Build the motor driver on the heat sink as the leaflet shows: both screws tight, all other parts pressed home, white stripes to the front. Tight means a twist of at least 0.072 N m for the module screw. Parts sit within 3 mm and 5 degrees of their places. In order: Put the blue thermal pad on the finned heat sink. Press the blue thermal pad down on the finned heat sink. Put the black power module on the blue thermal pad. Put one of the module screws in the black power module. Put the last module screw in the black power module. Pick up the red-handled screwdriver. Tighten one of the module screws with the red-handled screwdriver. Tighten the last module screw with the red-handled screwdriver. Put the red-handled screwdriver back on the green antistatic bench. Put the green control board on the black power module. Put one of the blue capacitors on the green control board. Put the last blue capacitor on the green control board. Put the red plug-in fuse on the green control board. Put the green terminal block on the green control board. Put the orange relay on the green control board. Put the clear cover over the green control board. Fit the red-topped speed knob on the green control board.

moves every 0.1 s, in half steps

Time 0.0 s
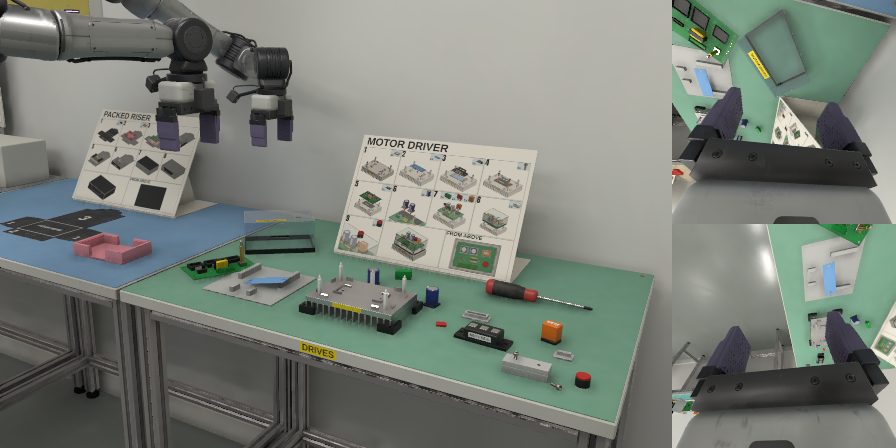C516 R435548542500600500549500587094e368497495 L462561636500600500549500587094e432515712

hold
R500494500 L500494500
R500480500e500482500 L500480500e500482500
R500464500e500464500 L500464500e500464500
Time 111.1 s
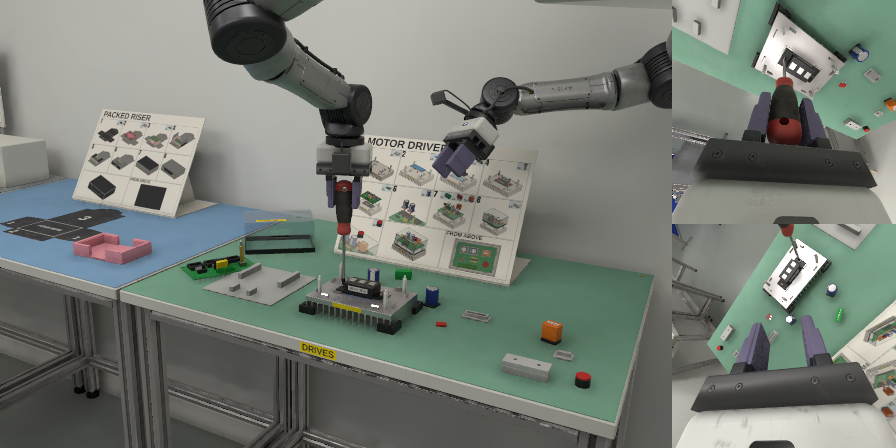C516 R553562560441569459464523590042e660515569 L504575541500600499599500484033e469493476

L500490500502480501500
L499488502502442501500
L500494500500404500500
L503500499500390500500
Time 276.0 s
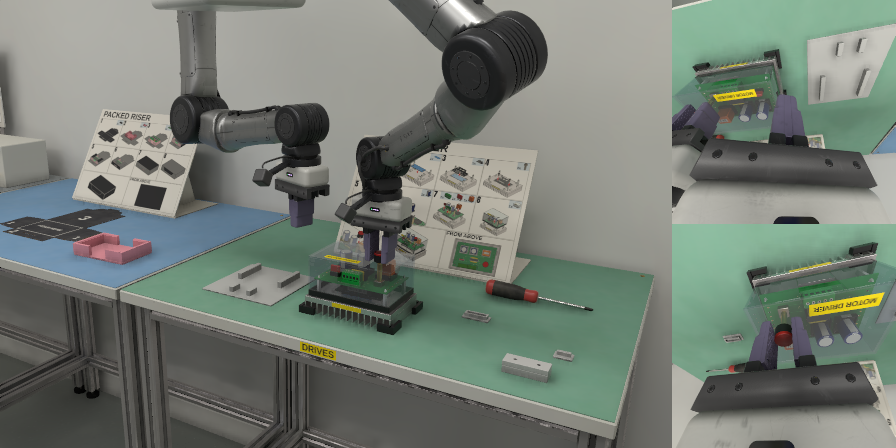C516 R520595526500600501413500549021e549506462 L485583538500600501435499576000e428543596

R502496501
hold
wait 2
R500500500
hold
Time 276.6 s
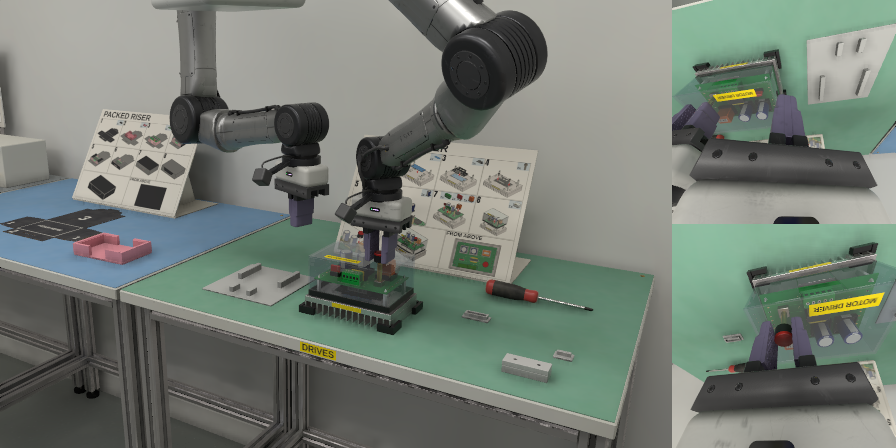C516 R520595526500600501413499549021e549506462 L485583538500600501435499576000e428543596

hold
hold
R500500500500500500510
R500500500500500500509
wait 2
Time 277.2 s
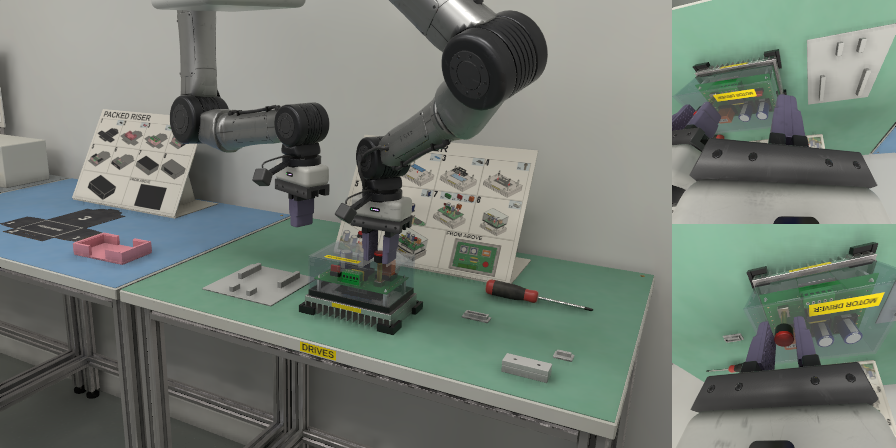C516 R520595526500600501413500549030e549506462 L485583538500600501435499576000e428543596

hold
hold
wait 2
R500480500 L500496500500500500540
R502456501 L500492500
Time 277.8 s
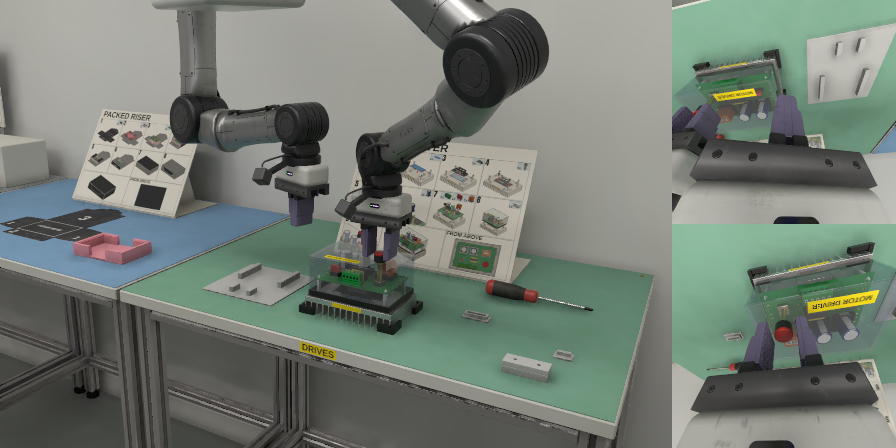C516 R520592526500600501413499549030e549506461 L484582538500600501435499576000e428543596

R503436499 L501492498
R500428500
R500438500 L500500500
R502454501
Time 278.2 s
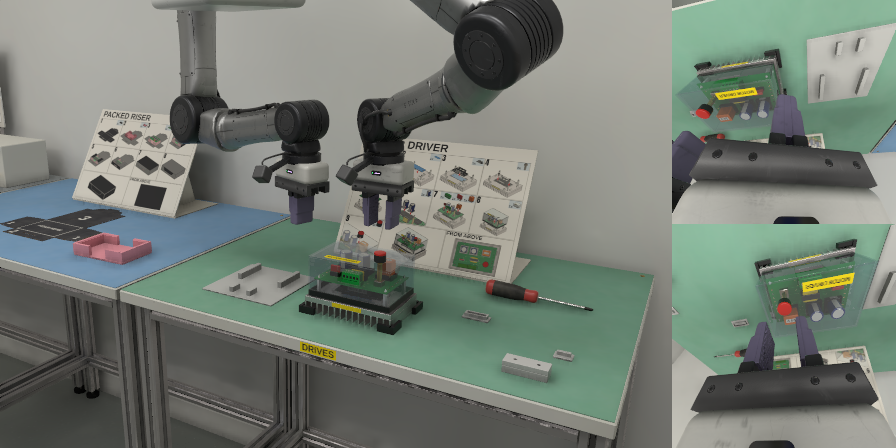C516 R520578526500600501413500549030e552500458 L485582538500600501435499576002e428543596

R500476500
hold
hold
hold
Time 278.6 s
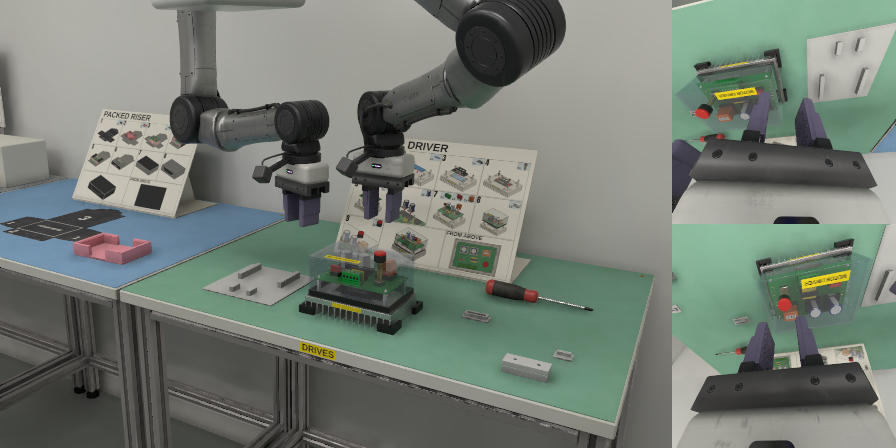C516 R520576526500600501413500549030e552498457 L485582538500600501435499576038e428543596

hold
hold
hold
hold
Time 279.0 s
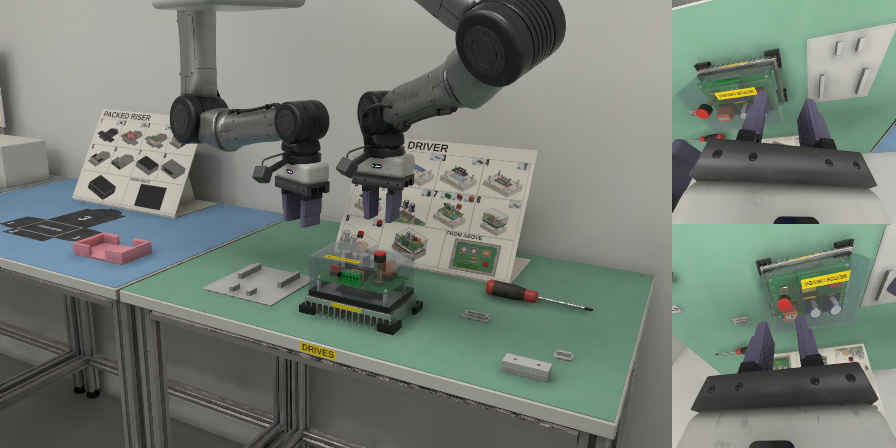C516 R520576526500600501413500549030e552498457 L485582538500600501435499576040e428543596

hold
hold
hold
hold
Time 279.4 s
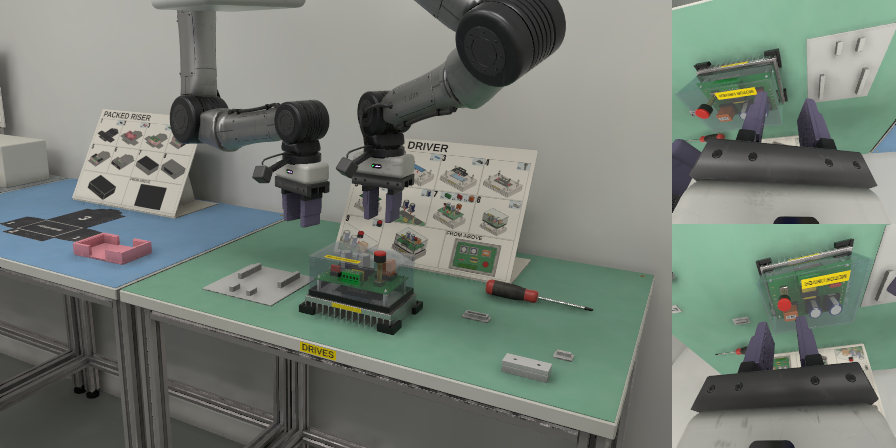C516 R520576526500600501413500549030e552498457 L485582538500600501435499576040e428543596

done
